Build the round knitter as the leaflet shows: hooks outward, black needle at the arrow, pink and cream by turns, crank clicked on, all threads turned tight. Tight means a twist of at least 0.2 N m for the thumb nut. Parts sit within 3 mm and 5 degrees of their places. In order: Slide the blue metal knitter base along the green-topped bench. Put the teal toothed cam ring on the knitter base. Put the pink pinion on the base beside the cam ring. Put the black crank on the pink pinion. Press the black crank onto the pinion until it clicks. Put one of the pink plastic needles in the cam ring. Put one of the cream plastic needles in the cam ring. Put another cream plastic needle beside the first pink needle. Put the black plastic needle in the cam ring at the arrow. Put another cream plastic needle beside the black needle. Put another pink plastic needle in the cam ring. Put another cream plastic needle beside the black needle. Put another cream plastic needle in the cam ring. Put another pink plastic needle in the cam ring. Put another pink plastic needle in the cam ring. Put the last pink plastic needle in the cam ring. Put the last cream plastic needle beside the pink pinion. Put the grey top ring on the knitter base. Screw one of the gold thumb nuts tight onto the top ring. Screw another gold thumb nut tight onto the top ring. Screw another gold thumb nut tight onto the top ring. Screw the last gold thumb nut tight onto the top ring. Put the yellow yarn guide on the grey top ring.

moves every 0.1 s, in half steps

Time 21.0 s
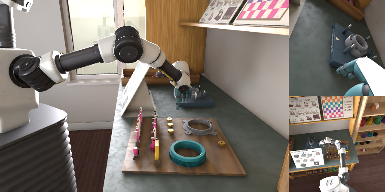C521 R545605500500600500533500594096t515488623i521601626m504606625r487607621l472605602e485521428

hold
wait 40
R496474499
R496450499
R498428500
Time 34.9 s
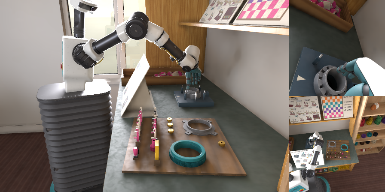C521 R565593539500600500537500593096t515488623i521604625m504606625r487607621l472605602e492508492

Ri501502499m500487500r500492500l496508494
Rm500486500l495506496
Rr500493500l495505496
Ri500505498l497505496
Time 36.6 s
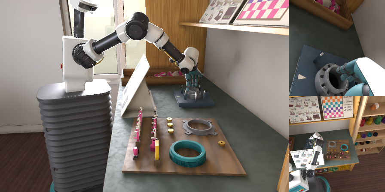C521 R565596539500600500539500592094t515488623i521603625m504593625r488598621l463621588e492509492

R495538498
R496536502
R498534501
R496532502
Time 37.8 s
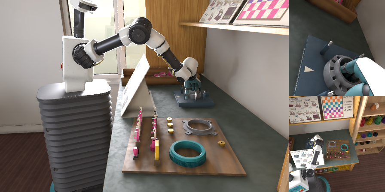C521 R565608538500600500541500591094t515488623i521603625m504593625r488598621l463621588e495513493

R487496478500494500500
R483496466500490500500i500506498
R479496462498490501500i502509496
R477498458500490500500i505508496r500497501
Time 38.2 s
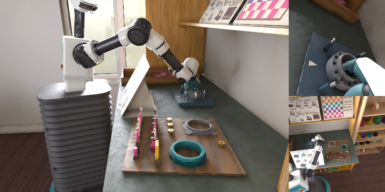C521 R563607534500600500537500593096t515488623i518614620m504598625r488603621l463621588e494514489

R473498455499490498500i509504498m500491500r499491502
R471500452499488498500i509499501m500484500r498483503
R471500450500488500500
R472500449502488499500i509496502
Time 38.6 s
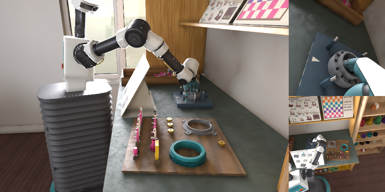C521 R560607528500600499531501595096t515488623i519622616m504603625r489606620l463621588e491516482

R472500449500490500500
R475500450499490498500i508496502
R475500450499490498500
R475502450499488498500
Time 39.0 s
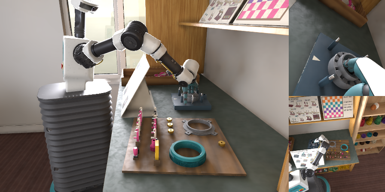C521 R557607520500600500525500597096t515488623i520622616m504601625r489603621l463621588e488518476

R475502450499488498500
R475502450499488498500
R474502448499488498500
R474500448497488499500
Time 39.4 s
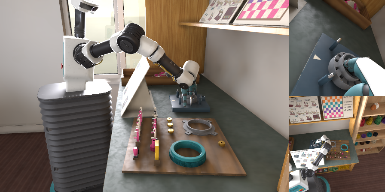C521 R554607513500600500519500598096t515488623i519623615m504601625r488602621l463621588e485520470

R476500452497490499500
R480502465497492499500
hold
R488502486499496498500r498488501
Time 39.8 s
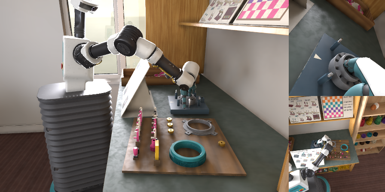C521 R552607508500600500516500599096t515488623i519623615m504600625r488600622l463621588e483522467

hold
hold
hold
hold
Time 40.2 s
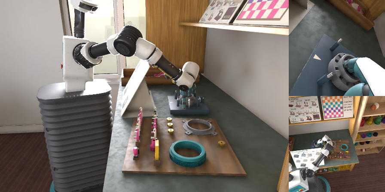C521 R552607507500600501516499599096t515488623i519622616m504598625r488599622l463621588e483522467

R488502481
R482502473
R478502464
R475502459
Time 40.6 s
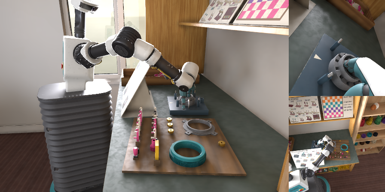C521 R550607505500600501516499599096t515488623i518623615m503600625r488600621l463621588e481523465

R473502455
R473500455
R474500457
R477502462
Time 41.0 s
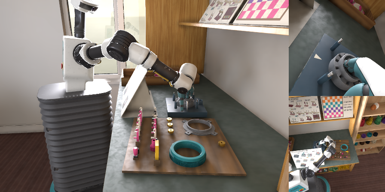C521 R547607499500600501516499599096t515488623i518623615m503600625r488600621l463621588e476526459

R484502472
hold
R490500485
hold
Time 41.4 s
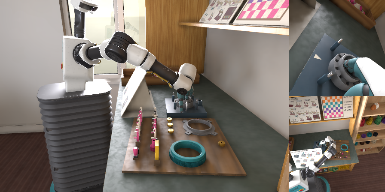C521 R546607497500600501515500599096t515488623i519623616m503599625r488600621l463621588e475527458

hold
R500500504
R507498519
R512486523i508498501
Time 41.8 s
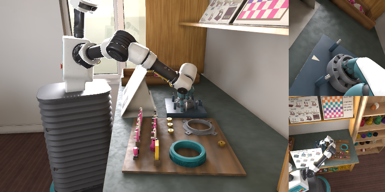C521 R547607499500600500515500599096t515488623i523617619m504591625r488594622l463621588e476526459

R511472521i507503498
R505454515i506506496r498496500
R500444509i505507496m500497500r499499500
R497440504i506507496
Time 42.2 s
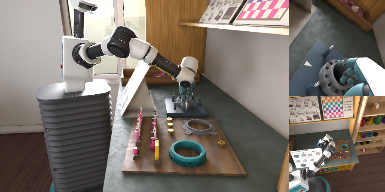C521 R549599501500600500514500599096t515488623i530619618m504585625r486590622l463621588e477522461

R496444502i504501499r500498500
R496462502
hold
hold
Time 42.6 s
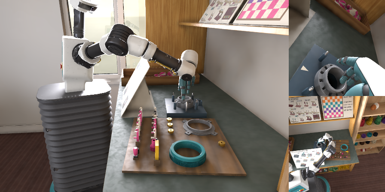C521 R549593501500600500514500599096t515488623i532619618m504584625r486588622l463621588e476520461

hold
R491488482500476500500t500497499i489491504m500527498r501523497l508488510
R483482462500452500500t500489494i490501497m500533493r502529492l508496504
R478484446500436500500t500486493i491503497
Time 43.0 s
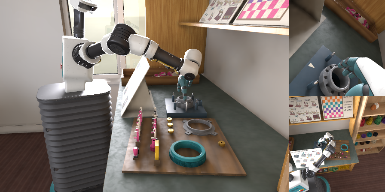C521 R547592496500600500495500600096t515482620i523615618m504611622r487612618l470615594e477520462

R474492444500432500500t498489494m500515493r501512494
R470496441498430501500t497495496r500506497
R467496438498428501500t499498498
R465496435498428501500t502499499
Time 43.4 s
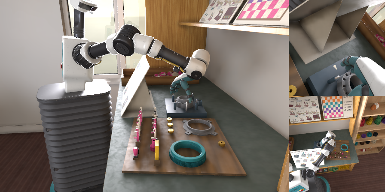C521 R542591485501600500450500587096t513474615i521620616m504620617r488620613l471617592e482521467

R464496433500430500500
R468498431498430501500
R469498428498430501500
R473496428498428501500
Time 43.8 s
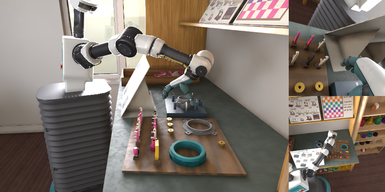C521 R537592473501600500420501560096t515474615i521620616m504620617r488620613l471617592e485523469

R477496427498430501500
R482496424498428501500
R486496422496428502500
R490496422496428502500
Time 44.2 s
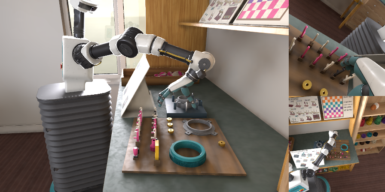C521 R534591456500600501401500511096t515474615i521620616m504620617r488620613l471617592e486524470

R495496422498430501500
R501496421498430501500
R504496418498430501500
R507496416497428499500
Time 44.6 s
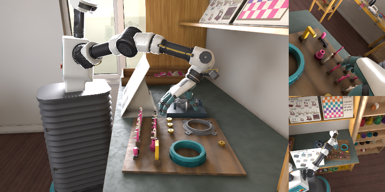C521 R535591441500600501406500465096t515474615i521620616m504620617r488620613l471617592e485523470

R510498417497428499500
R513498415497428499500
R517496413497428499500
R517496409497428499500
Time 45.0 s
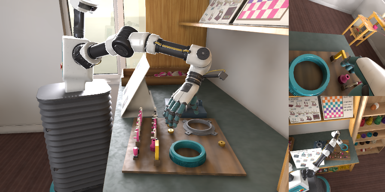C521 R539591424500600501433501426096t515474615i521620616m504620617r488620613l471617592e482523466

R514500408497430499500
R508522413497438499500
R504546424497448499500
R501564453497468499500
